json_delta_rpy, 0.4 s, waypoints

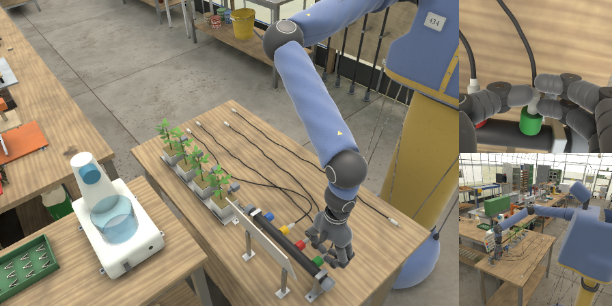R 792 149 933, 2 0 -100, -11 99 0, 1, tips 0 -13 159, 15 8 160, -15 12 161. Base. Camera 1276 453 1849, -38 -63 -67, -81 58 -8

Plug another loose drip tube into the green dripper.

{"arm": {"position": {"x": -2.2, "y": 0.8, "z": 0.0}, "rotation": {"roll": 0.0, "pitch": 0.2, "yaw": 0.2}, "grip": 0.07, "thumb": {"thumb_x": 0.0, "thumb_y": -6.1, "thumb_z": 0.0}, "index": {"index_x": 0.0, "index_y": 10.0, "index_z": -0.4}, "middle": {"middle_x": 0.0, "middle_y": 6.0, "middle_z": -1.0}}}
